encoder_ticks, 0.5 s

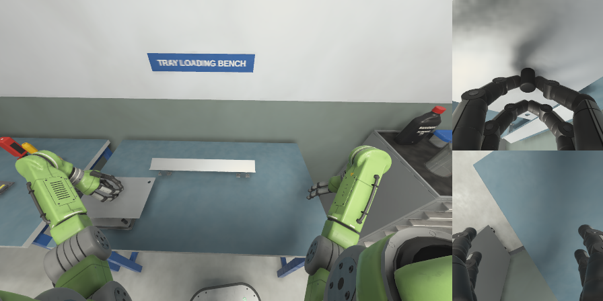R joints 42 -21 83 55 109 161 12, 376 -460 139, 0 0 -100, 57 82 0, 126, tips 18 -74 147, 18 74 147, -18 74 147, -18 -74 147. L joints 38 14 54 42 140 156 -73, 525 408 142, 15 -41 -90, 93 36 0, 13, tips 18 14 146, 18 -15 146, -18 -3 146, -18 6 145. Torso joints 751. Base. Camera 114 -9 749, 70 -8 -71, -12 -99 0
2525,1813,2990,2675,3288,3876,2183,126,18,-74,147,18,74,147,-18,74,147,-18,-74,147,2476,2213,2663,2528,3646,3824,1220,13,18,14,146,18,-15,146,-18,-3,146,-18,6,145,751,0,0,2048

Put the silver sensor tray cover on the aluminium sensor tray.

2525,1813,2990,2676,3288,3875,2183,126,18,-74,147,18,74,147,-18,74,147,-18,-74,147,2539,2379,2504,2454,3706,3727,1214,0,18,-13,131,18,25,121,-18,35,116,-18,-31,118,751,0,0,2048
